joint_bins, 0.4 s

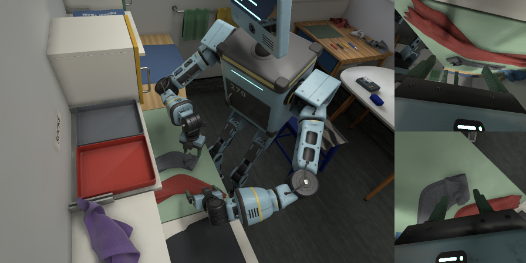R joints 72 21 -69 108 58 -100 54, 392 -38 78, -4 9 -100, -39 92 10, 60. L joints 87 34 -83 68 123 -76 -97, 502 134 79, -36 -66 -67, 88 -48 0, 110. Torso joints 442. Base. Camera 910 406 1012, -51 -42 -75, -72 69 10

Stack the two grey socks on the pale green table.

138 120 112 126 124 121 141 138 128 128 128 128 128 128 128 255 128 128 128 128
